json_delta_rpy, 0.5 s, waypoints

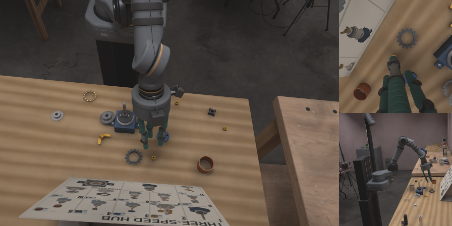R 553 181 107, 22 8 -97, -20 -97 -13, 37. Base. Camera 868 162 795, -52 9 -85, -3 99 12

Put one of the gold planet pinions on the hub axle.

{"arm": {"position": {"x": 18.8, "y": 15.6, "z": -67.7}, "rotation": {"roll": -5.1, "pitch": 13.1, "yaw": 7.4}}, "base": {"forward": 0.0, "left": -0.1, "turn_left": 0.0}}
